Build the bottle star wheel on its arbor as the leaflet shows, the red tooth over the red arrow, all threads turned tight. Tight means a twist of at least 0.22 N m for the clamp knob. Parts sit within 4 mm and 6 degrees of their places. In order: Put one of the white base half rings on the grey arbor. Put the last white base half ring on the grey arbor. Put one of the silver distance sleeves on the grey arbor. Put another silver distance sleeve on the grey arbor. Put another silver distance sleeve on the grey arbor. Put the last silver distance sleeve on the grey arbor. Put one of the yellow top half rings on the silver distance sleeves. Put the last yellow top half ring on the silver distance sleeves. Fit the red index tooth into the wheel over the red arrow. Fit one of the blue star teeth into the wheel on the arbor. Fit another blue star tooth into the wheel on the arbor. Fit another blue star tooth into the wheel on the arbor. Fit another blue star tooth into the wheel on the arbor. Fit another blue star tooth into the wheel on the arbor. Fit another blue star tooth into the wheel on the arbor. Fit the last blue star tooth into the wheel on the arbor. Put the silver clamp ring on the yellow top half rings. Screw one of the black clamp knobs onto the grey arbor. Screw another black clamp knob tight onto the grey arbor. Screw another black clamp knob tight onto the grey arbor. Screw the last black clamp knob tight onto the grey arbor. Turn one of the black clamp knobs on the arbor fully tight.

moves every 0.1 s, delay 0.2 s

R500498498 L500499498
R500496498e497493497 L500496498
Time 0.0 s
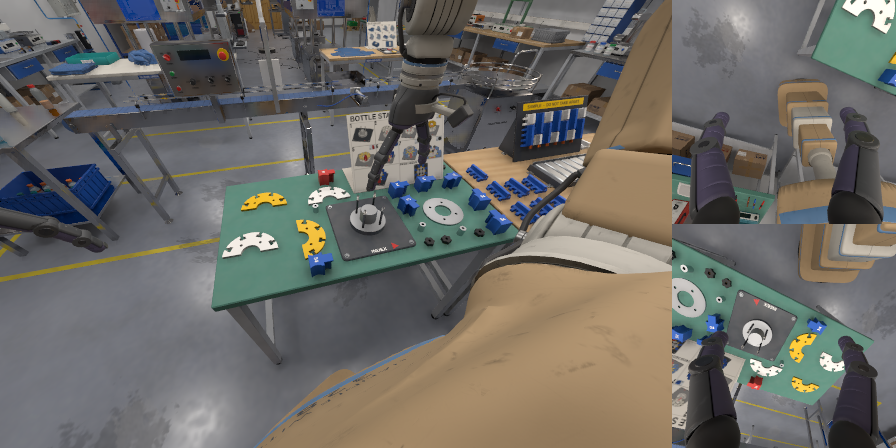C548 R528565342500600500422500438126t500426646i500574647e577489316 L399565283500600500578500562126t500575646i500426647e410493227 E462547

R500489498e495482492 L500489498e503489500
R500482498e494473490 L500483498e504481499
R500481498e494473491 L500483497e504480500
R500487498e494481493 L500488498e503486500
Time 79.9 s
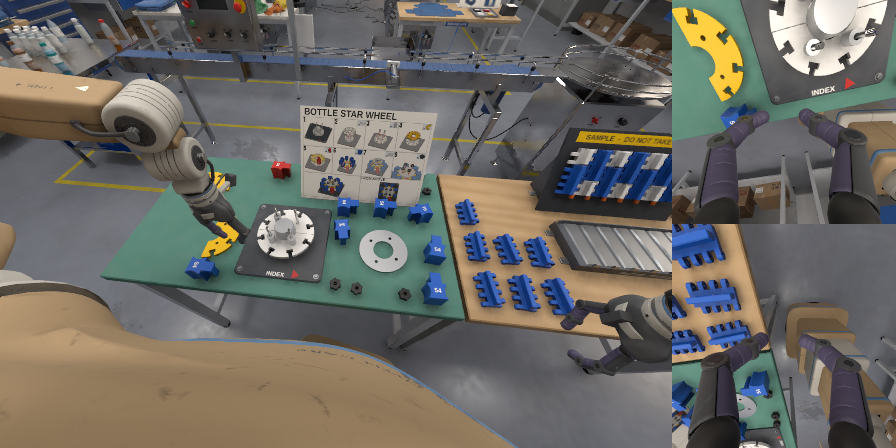C556 R610620266500600500470500405035t500474646i500525646e637529227 L433620320500600500596500472034t500526646i500475646e386530307 E517554

B501499578
B501499575
B501499574
B501499569
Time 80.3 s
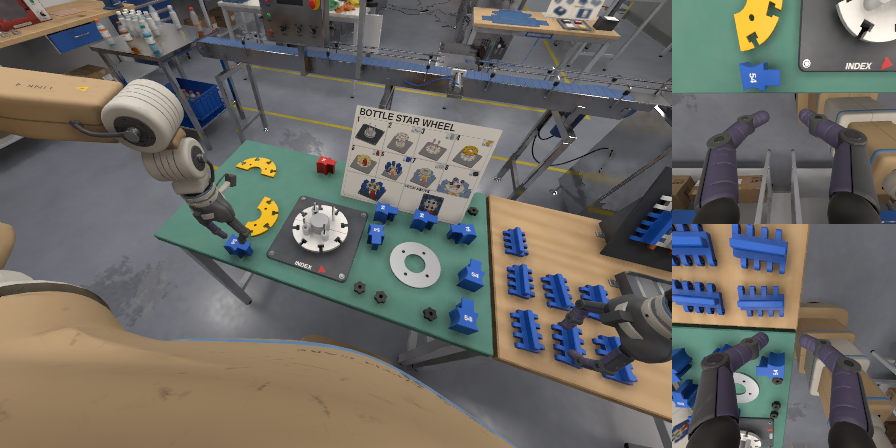C556 R610620266500600500470500405035t500474646i500525646e637529226 L433620320500600500596500472034t500526646i500475646e386530306 E517554

B501499560
B501499552
B501500542
B500500531
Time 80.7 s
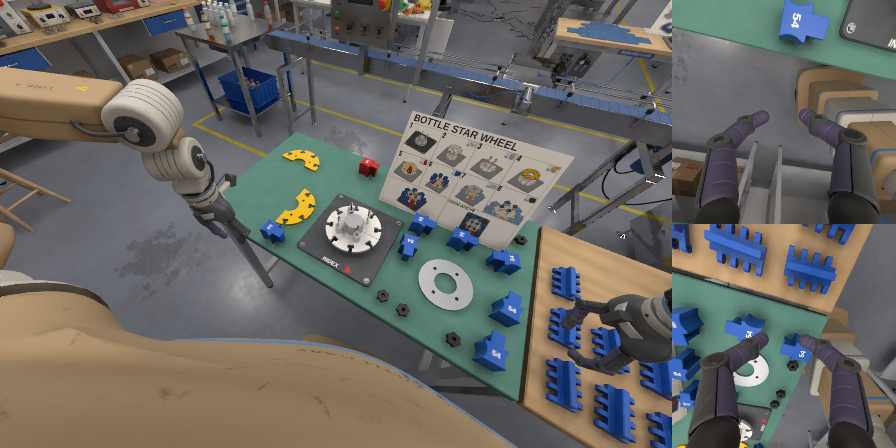C556 R610620266500600500470500405035t500474646i500525646e637529226 L433620320500600500596500472034t500526646i500475646e387530306 E517554

B500500519
B500499509
B500497510
B501494522
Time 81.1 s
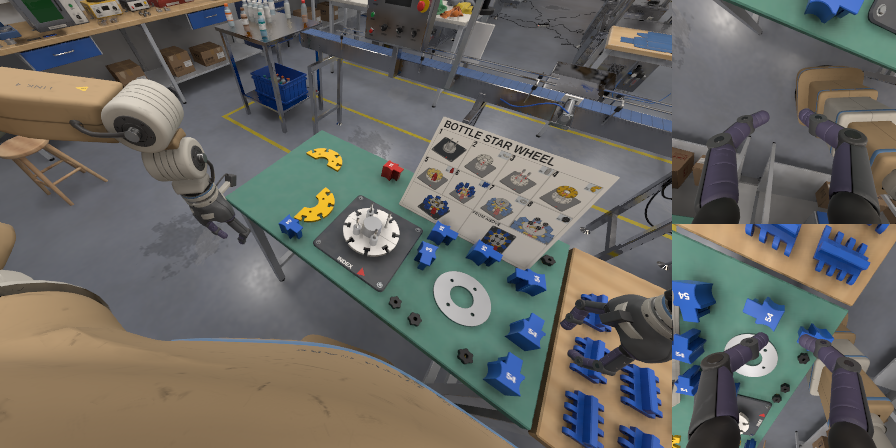C556 R610620266500600500470500405035t500474646i500525646e638529226 L433620320500600500596500472034t500526646i500475646e387530306 E517554

B502491536
B502488548
B503485559
B503483567
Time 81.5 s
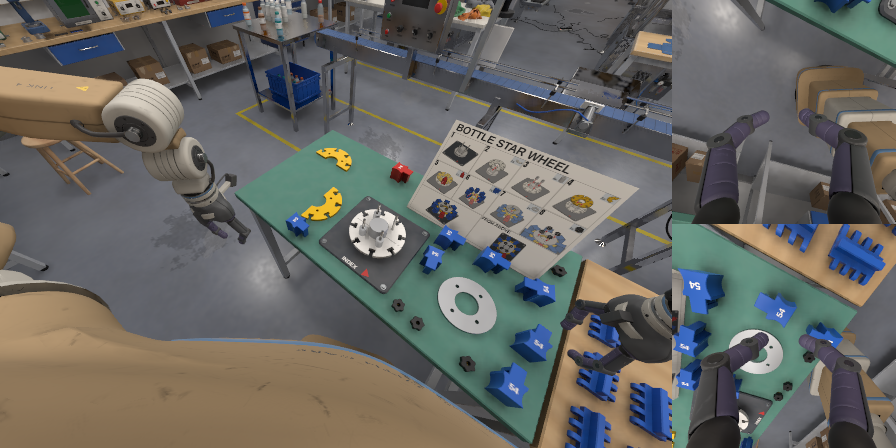C556 R610620266500600500470500405035t500474646i500525646e638529226 L433620320500600500596500472034t500526646i500475646e387530307 E517554

B503482571
B503481573
B503483568
B503485561
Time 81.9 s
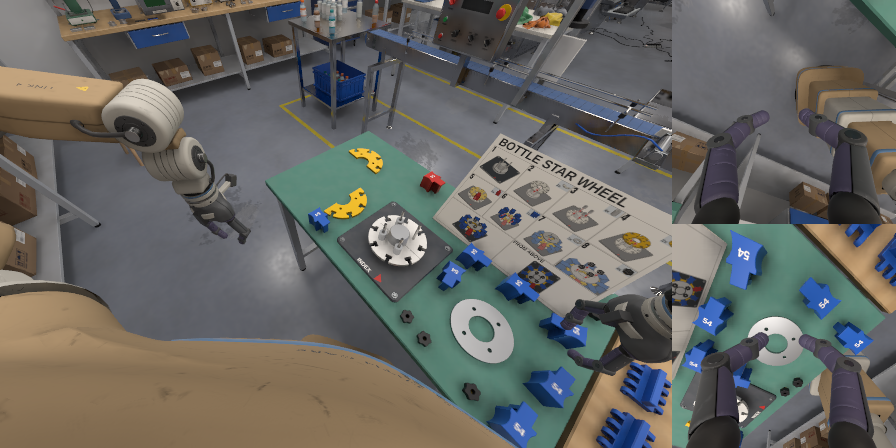C556 R610620266500600500470500405035t500474646i500525646e637529226 L433620320500600500596500472034t500526646i500475646e387530306 E517554

B503487553
B502490540
B501493524
B500497509
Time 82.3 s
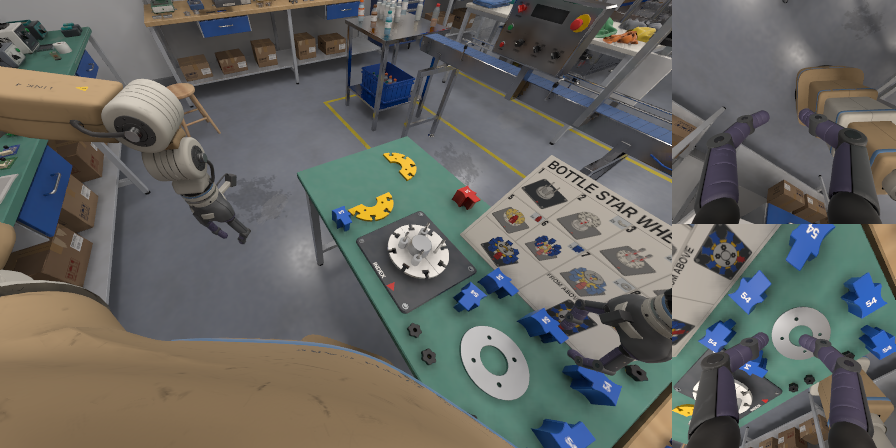C556 R610620266500600500470500405035t500474646i500525646e637529227 L433620320500600500596500472034t500526646i500475646e386530306 E517554

hold
hold
hold
hold
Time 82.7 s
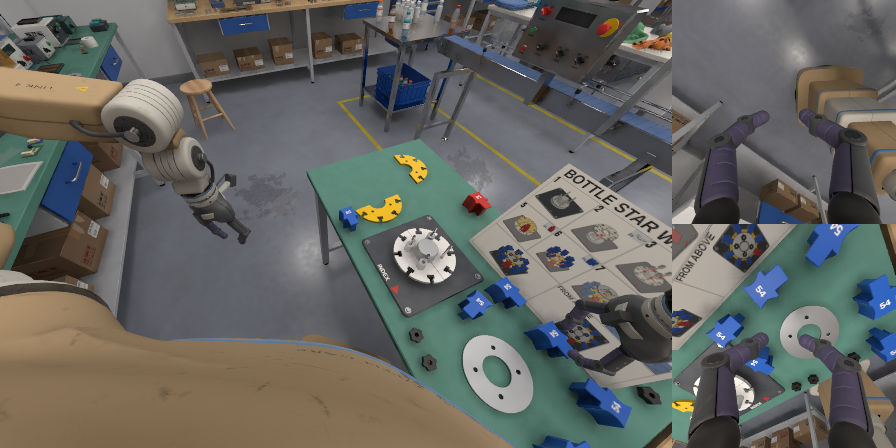C556 R610620266500600500470500405035t500474646i500525646e637529226 L433620320500600501596500472034t500526646i500475646e386530306 E517554

hold
hold
hold
E490500
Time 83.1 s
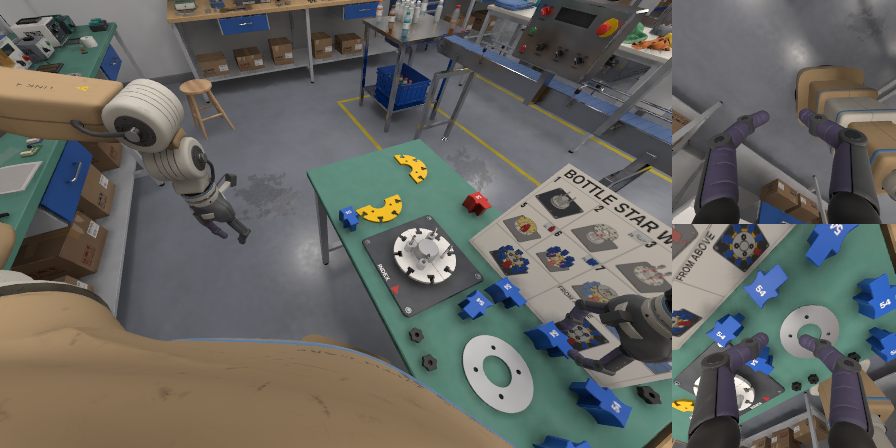C556 R610620266500600500470500405035t500474646i500525646e637529226 L433620320500600500596500472034t500526646i500475646e387530306 E517554

E465500
E431500
E403500
E393500
E401500
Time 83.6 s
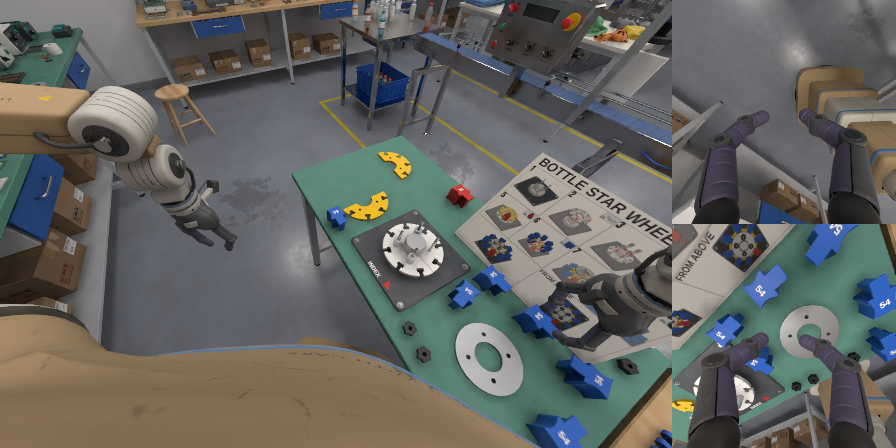C556 R604620279500600500482500402035t500474646i500525646e637529243 L423620311500600500599500484034t500526646i500475646e378530292 E510554

E429500
hold
hold
hold
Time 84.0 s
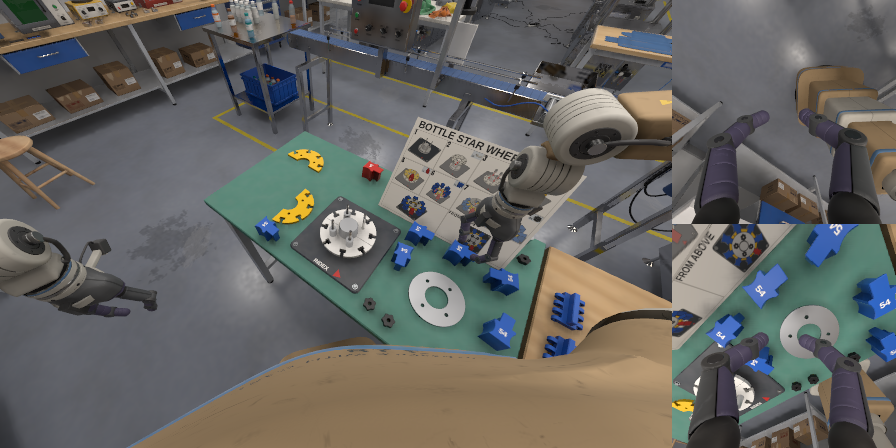C556 R575620318500600500524500403035t500474646i500525646e619529298 L396620273500600500597500526034t500526646i500475646e363530237 E486554

hold
hold
hold
R502499499500501500500
R513503497500505501500
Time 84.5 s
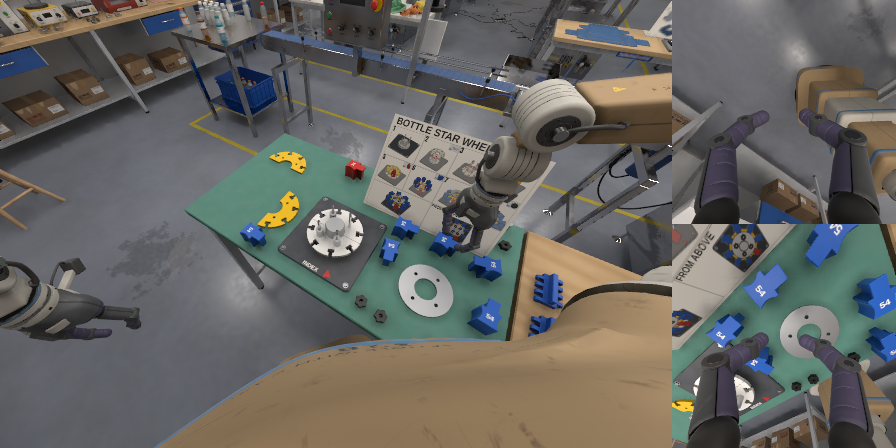C556 R570620322500600500529500404035t500474646i500525646e615529305 L394620267500600500595500531034t500526646i500475646e363530230 E483554

R526507495500510502500
R542512493500515502500
R553516492500519503500
R558518491500521504500
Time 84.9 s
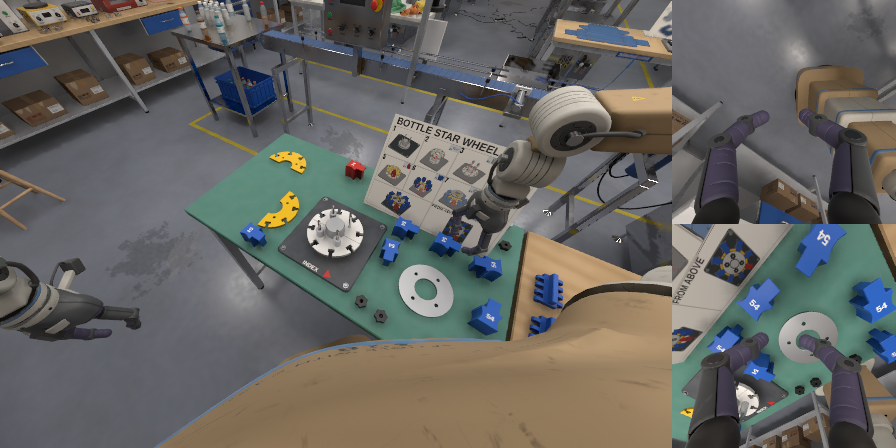C556 R577622321498600500519500402035t500474646i500525646e620532300 L394620267500600500595500531034t500526646i500475646e363530230 E483554

R558518491500522503500
R558518491500522502500
R558517491501522502500e511510463
R559515491502522502500
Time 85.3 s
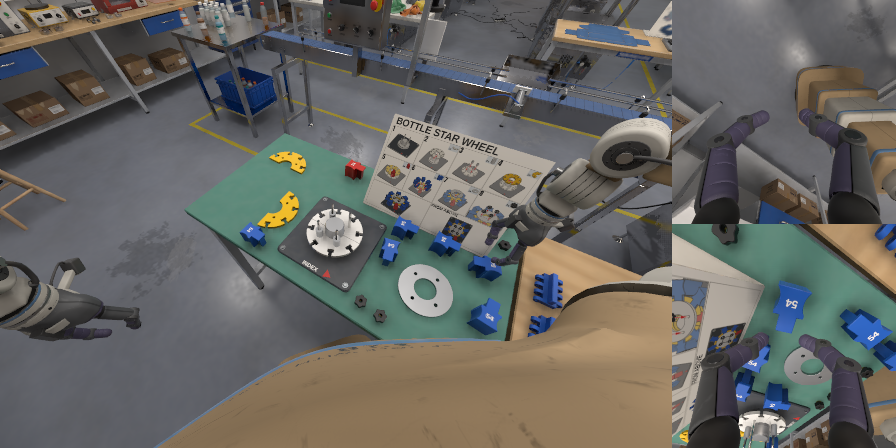C556 R602631318492600500487499401035t500474646i500525646e633542279 L394620267500600500595500531034t500526646i500475646e362530230 E483554

R559512494502523502500
R550509511502524503500
R538506531503525503500
R527504548503525502500
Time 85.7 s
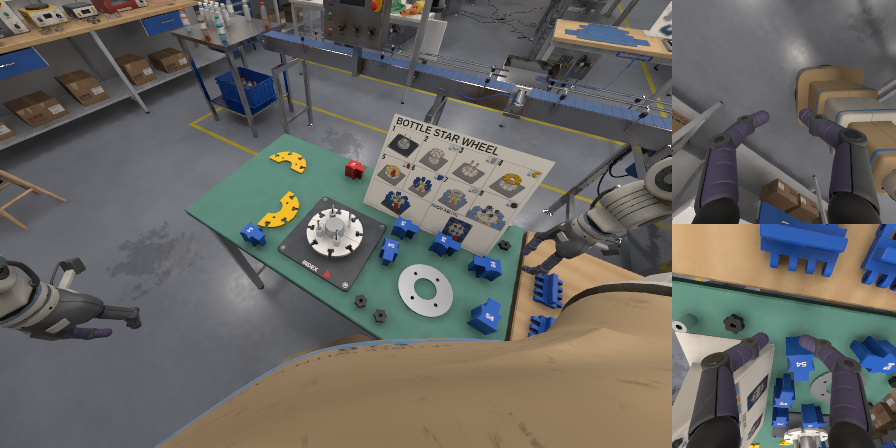C556 R627637317488599505455499411035t500474646i500525646e637545265 L393620267500600500595500531034t500526646i500475646e362530230 E483554

R518503557503524501500
R512502559503523501500
R510502556504522501500e474508549
R508502545504517500500e476514539
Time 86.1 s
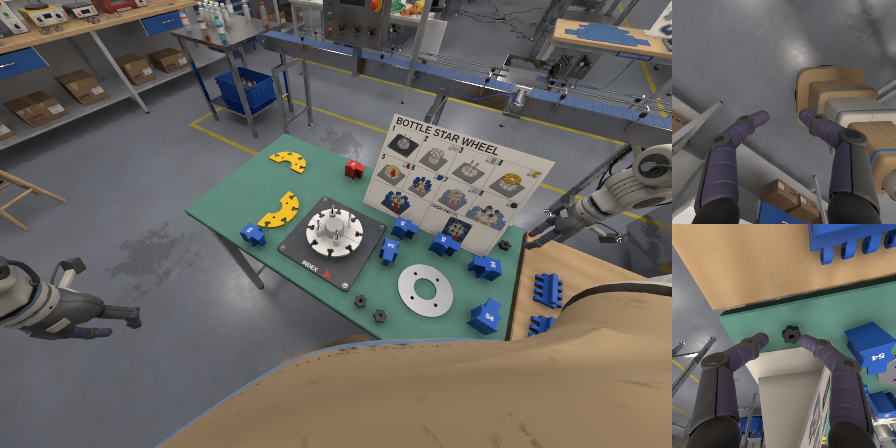C556 R638640337487598512426499433035t500474646i500525646e632543280 L393620267500600500595500531034t500526646i500475646e362530230 E483554

R504503531502512500500
R500499518502506500500
R498499506
hold
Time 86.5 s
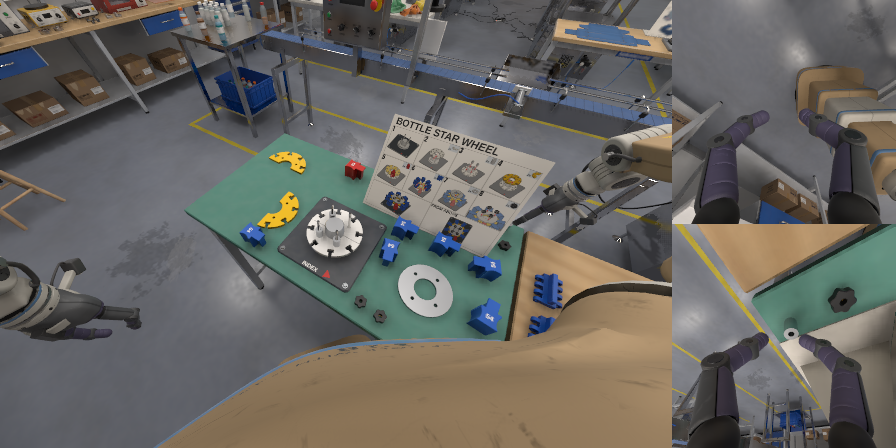C556 R641642354489598518413500451035t500474646i500525646e622547297 L394620267499600500595500531034t500526646i500475646e362531229 E483554

hold
hold
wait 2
R498497500
hold
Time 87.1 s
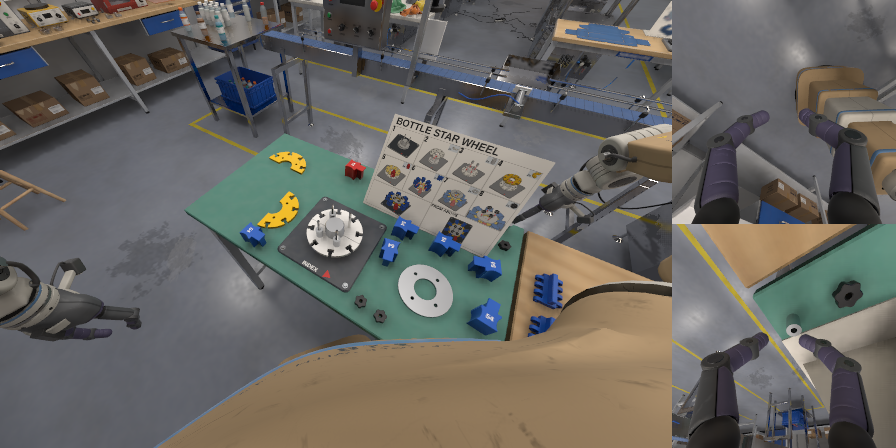C556 R641642355490598519413500451035t500474646i500525646e621547298 L394620267500600500595500531034t500526646i500475646e362531230 E483554

hold
hold
R494497487499494500500
R489496474498487499500
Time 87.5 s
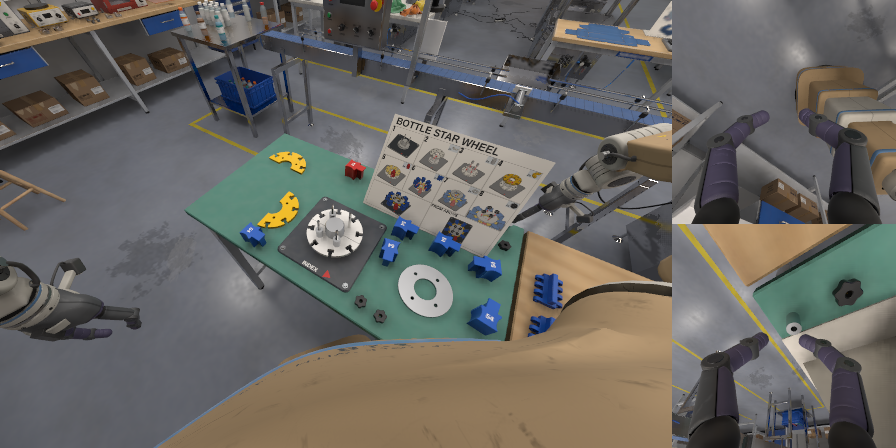C556 R641642356490598519413500451035t500474646i500525646e621547298 L394620267500600500595500531034t500526646i500475646e362531230 E483554

R484494460498479498500
R480493450498473498500
R477493445497470498500
R476493444497469498500
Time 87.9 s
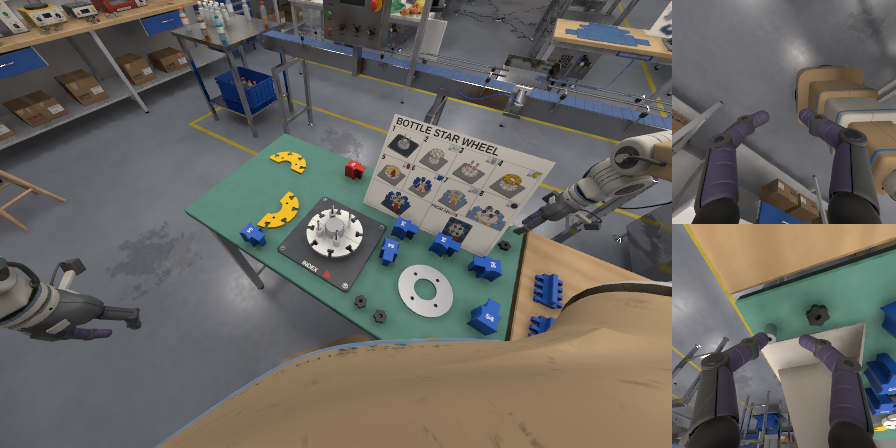C556 R636640343488598514426501433035t500474646i500525646e627544290 L394620267499600500595500531034t500526646i500475646e362531229 E483554

R476493444497469498500
R474492448497469497500e508503463
R464489474498469497500
R454485503498469497500
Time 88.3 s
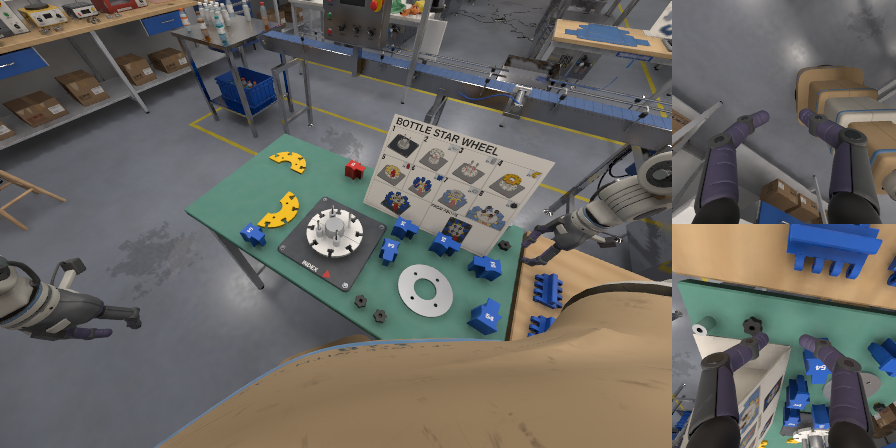C556 R627638320489599506463501407035t500474646i500525646e636542271 L393620267500600500595500531034t500526646i500475646e362531230 E483554

R448483519498469497500
R447481524499470497500
R449480523500471497500
R450479522500471497500
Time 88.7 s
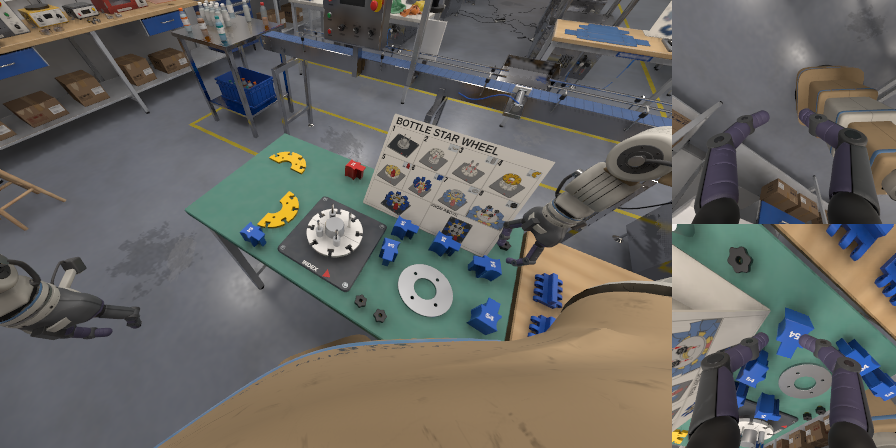C556 R604631323494600500514501401035t500474646i500525646e633541280 L394620267500600500595500531034t500526646i500475646e362530230 E483554

R449479522501472497500
R453481521501475498500e469484543 Le500499501
R462485517501479498500e470480535
R475489511501486499500e479484522
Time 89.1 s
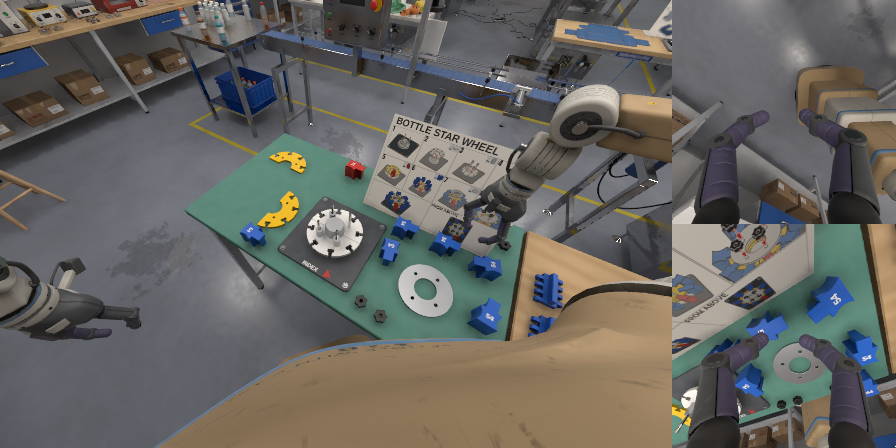C556 R586624331498600499549500413035t500474646i500525646e625539294 L394620267499600500595500531034t500526646i500475646e362530230 E483554

R488493504501493500500e489492510
hold
R500499499500499500500
R500499499
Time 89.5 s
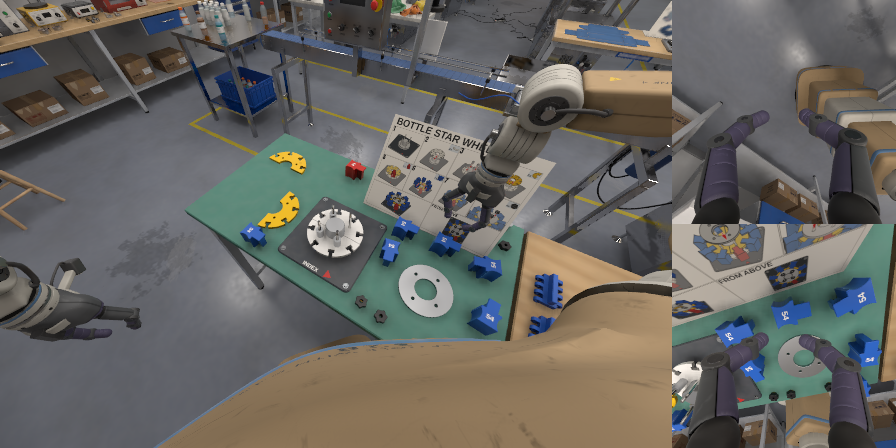C556 R577620335500600500564500423035t500474646i500525646e616532304 L394620267500600500595500531034t500526646i500475646e363530229 E483554

hold
hold
hold
R501499498
R502499498
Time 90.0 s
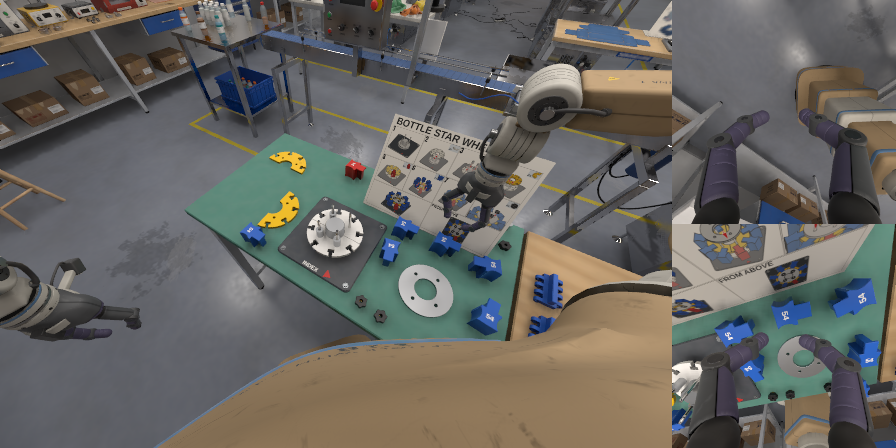C556 R576620335500600500564500423035t500474646i500525646e616532305 L394620267500600500595500531034t500526646i500475646e363530230 E483554

hold
hold
R500499499
hold
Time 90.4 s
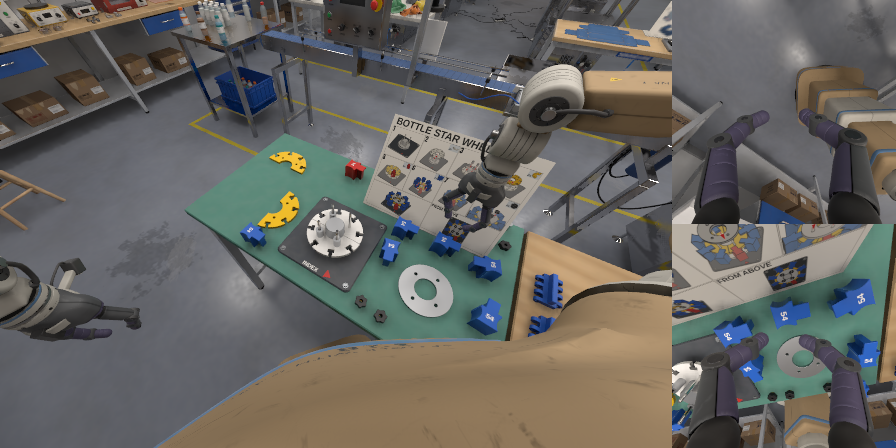C556 R577620335500600500564500423035t500474646i500525646e616532304 L394620267500600500595500531034t500526646i500475646e362531230 E483554

B500500505
B500500519
B500499536
B501499549
B501499551
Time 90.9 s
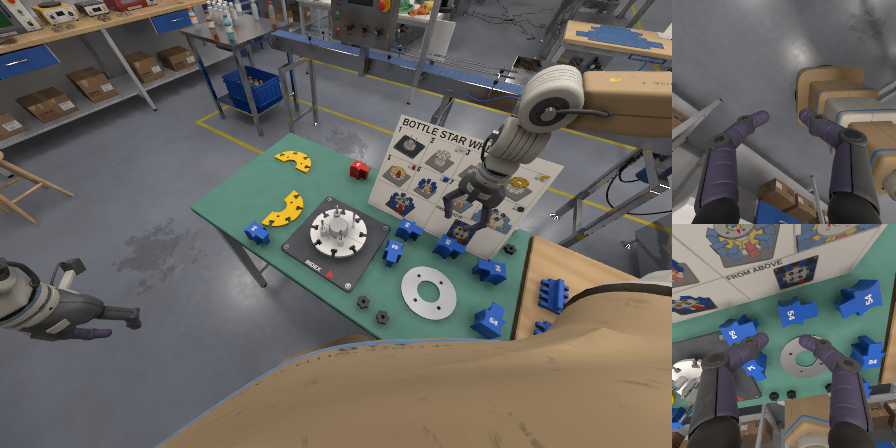C556 R577620335500600500564500423035t500474646i500525646e617532302 L394620267499600500595500531034t500526646i500475646e362530232 E483554

B500499546
B500500531
hold
hold
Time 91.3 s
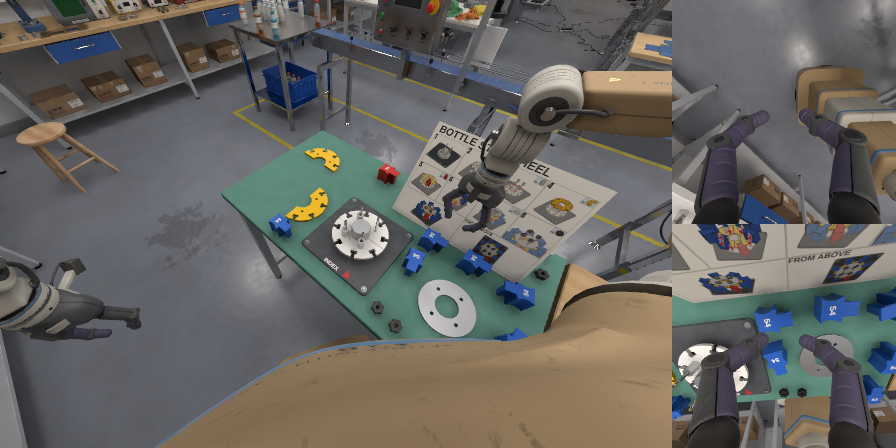C556 R577620335500600500564500423035t500474646i500525646e617532303 L394620267500600500595500531034t500526646i500475646e363531231 E483554

hold
hold
hold
R509501490500504500500
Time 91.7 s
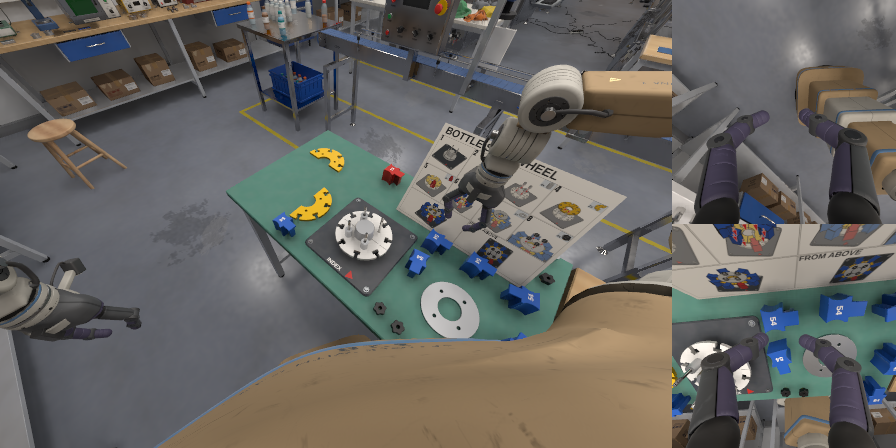C556 R577620335500600500564500423035t500474646i500525646e616532304 L394620267500600500595500531034t500526646i500475646e362530230 E483554

R520505480499509501500
R531509470499513502500
R538511464499516502500
R541512460499518503500
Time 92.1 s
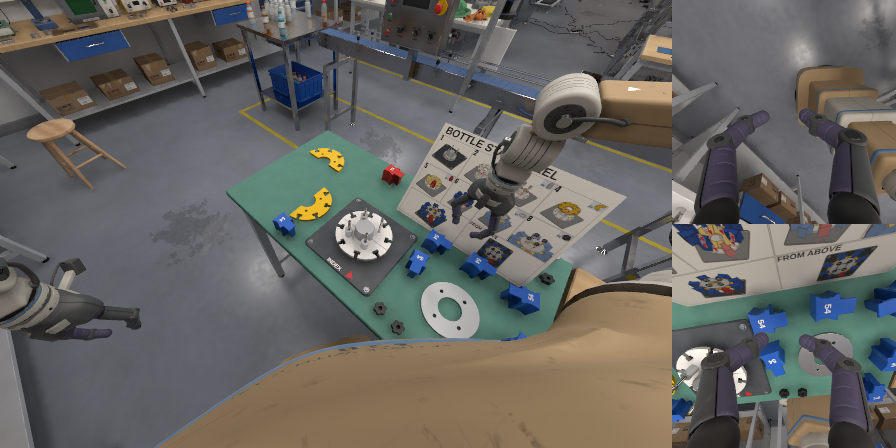C556 R583622330499600499557500418035t500474646i500525646e620534300 L394620267500600500595500531034t500526646i500475646e363531229 E483554

R542512459498519503500
R542513459498519503500
R541513459499519502500e515504442
R542512458499519502500e509492443
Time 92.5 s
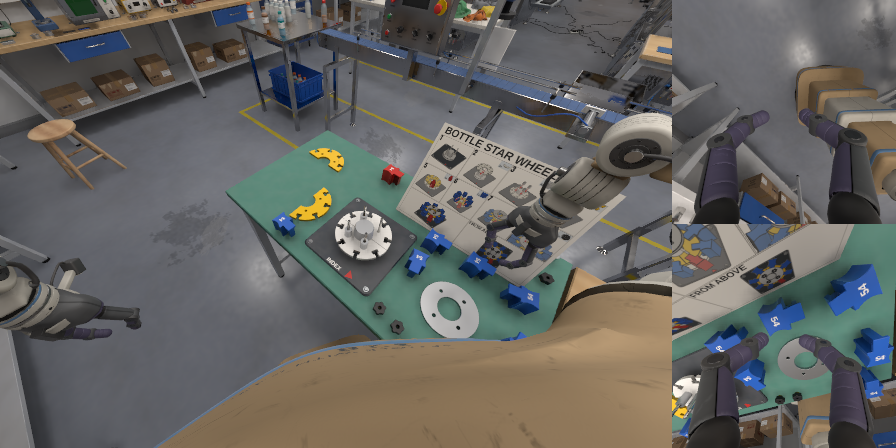C556 R601628313494600498533500406035t500474646i500525646e633541278 L394620267500600500595500531034t500526646i500475646e362531230 E483554

R543511459500519502500e505489448
R542511460500519502500e500493452
R543512461500519502500e496498457
R541513478501519503500
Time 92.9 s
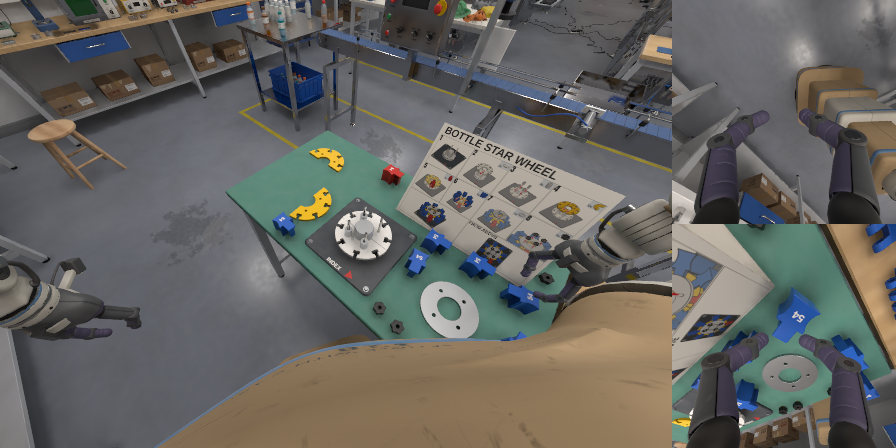C556 R619634296490599499504500400035t500474646i500525646e638541253 L394620267500600500595500531034t500526646i500475646e362530230 E483554

R539514497501520503500
R536511521501520502500
R534507540501520502500
R531503550501519502500
